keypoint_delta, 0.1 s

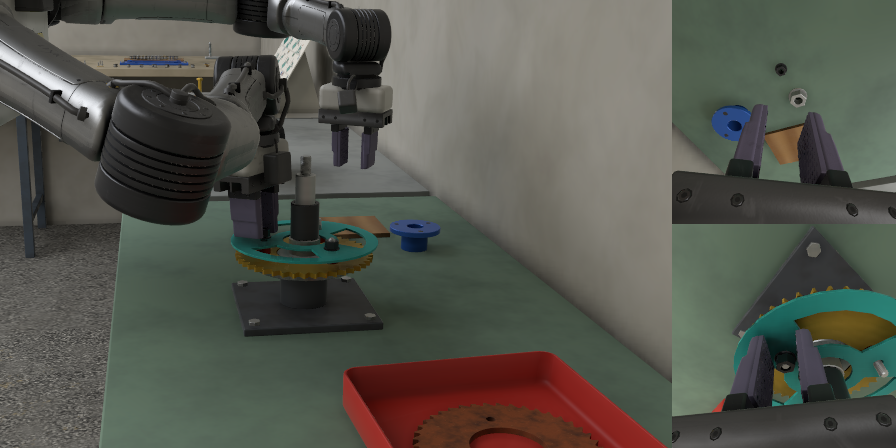R -93 307 1095, 6 100 -4, 49 0 87, 23. L 33 256 1288, 0 100 0, -95 0 32, 30. Base. Camera 418, 1 27 96, 100 -3 0

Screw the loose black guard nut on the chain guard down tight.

R497500491522500502483500513 L500500500 B500500500
